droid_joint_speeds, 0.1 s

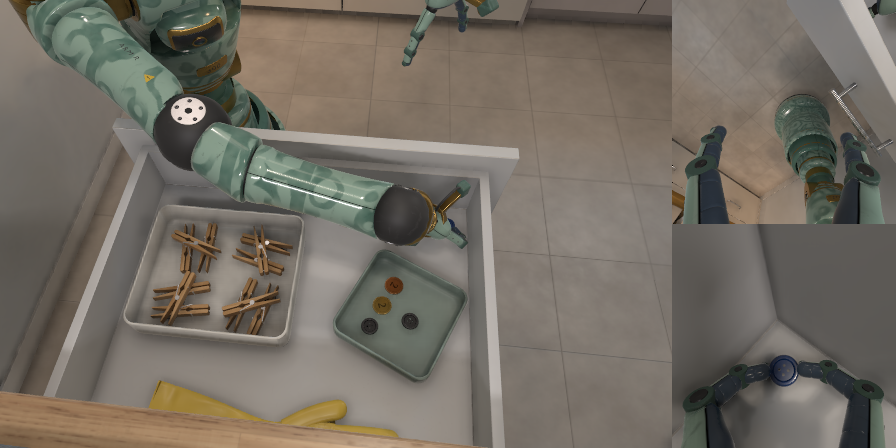R joints 93 -1 -92 35 122 -60 27, 560 100 -1, 3 64 -77, 100 -5 0, 17, tips 0 -14 84, 0 14 84. L joints 106 49 -67 103 -79 115 -32, 408 182 172, 0 0 -100, 0 -100 0, 83, tips 0 50 96, 0 -49 97. Torso joints 203. Camera 730 -233 591, -40 30 -87, 63 78 -1

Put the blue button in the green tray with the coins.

[0.07, 0.09, 0.00, 0.17, -0.01, 0.00, 0.11, 0.97, 0.000, 0.000, 0.000, 0.000, 0.000, 0.000, 0.00, 0.00, 0.00, 0.00, 0.00, 0.00, 0.00, 0.00, 0.000, 0.000, 0.000, 0.000, 0.000, 0.000, 0.000]
